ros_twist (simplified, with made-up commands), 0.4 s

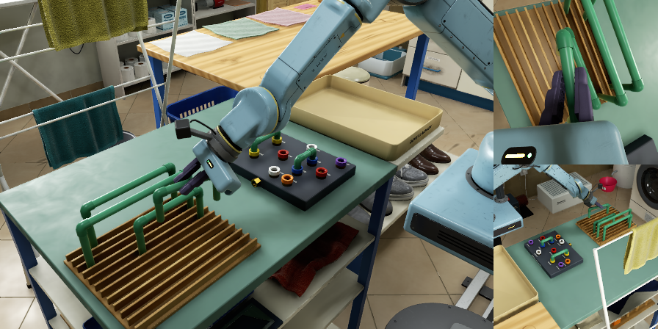R 460 582 162, 40 64 -65, 91 -20 37, 13. Camera -71 953 612, 59 -60 -54, -71 -70 0

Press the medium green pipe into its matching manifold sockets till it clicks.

twist: {linear: {x: 0.006, y: -0.160, z: 0.044}, angular: {x: -0.01, y: -0.01, z: -0.70}}
gripper: {position: 0.000}
